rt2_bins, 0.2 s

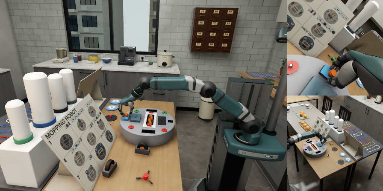R 142 -742 966, 0 0 -100, 8 -100 0, 24, tips 14 25 124, 25 63 125, 6 66 125. Base. Camera 1104 -439 1495, -91 -18 -37, -21 98 2

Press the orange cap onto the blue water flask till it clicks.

0 128 128 128 128 128 128 164 128 128 128 128 131 128 128 129 128 128 128 128
